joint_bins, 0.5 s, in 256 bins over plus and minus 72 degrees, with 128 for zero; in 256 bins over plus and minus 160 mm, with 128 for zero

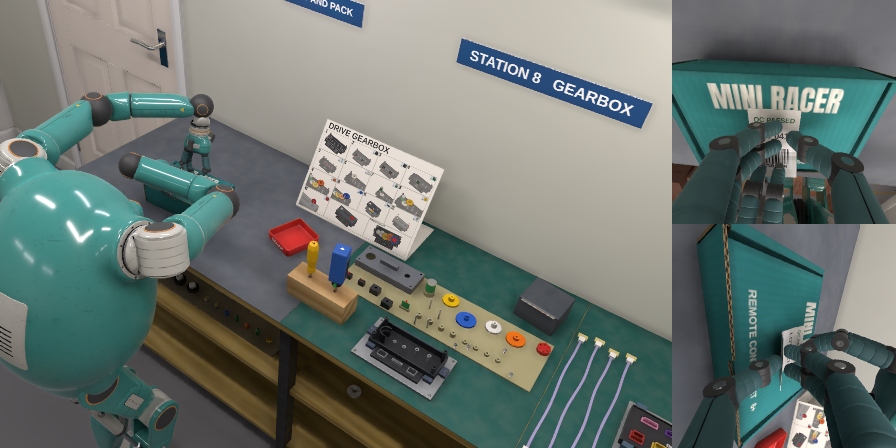R joints 90 4 -74 89 24 -98 86, 483 167 104, 74 4 -68, 66 19 73, 1, tips 0 -10 144, 12 7 147, -12 7 146. L joints 93 44 -72 67 -82 96 -42, 538 158 99, -24 -2 -97, 9 -100 0, 4, tips 0 11 145, 12 -10 147, -12 -10 147. Torso joints 456. Base. Camera -579 -1009 1273, 67 38 -64, 55 -83 9

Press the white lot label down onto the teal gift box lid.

128 128 128 128 128 128 128 2 128 128 128 128 128 128 128 128 128 126 127 127 128 127 126 128 9 128 128 128 128 128 128 128 128 128 128 128 128 128
